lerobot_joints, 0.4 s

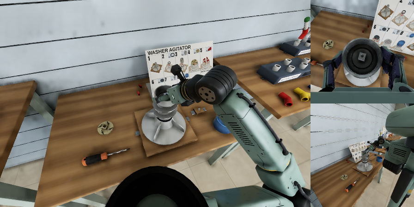R joints 87 69 -57 143 90 -83 -165, 611 -28 235, 57 41 -71, 58 -81 0, 93. Torso joints 601. Base. Head 2 49. Camera 234 2 608, 66 2 -75, 3 -100 0
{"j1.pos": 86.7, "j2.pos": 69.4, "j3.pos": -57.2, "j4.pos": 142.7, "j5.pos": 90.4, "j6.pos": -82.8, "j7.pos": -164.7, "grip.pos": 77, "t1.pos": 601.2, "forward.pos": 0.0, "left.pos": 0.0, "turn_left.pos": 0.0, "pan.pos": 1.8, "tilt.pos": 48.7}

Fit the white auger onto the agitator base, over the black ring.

{"j1.pos": 86.8, "j2.pos": 69.2, "j3.pos": -57.3, "j4.pos": 142.8, "j5.pos": 90.2, "j6.pos": -82.8, "j7.pos": -164.8, "grip.pos": 93, "t1.pos": 601.2, "forward.pos": 0.1, "left.pos": -0.2, "turn_left.pos": 0.0, "pan.pos": 1.9, "tilt.pos": 48.7}
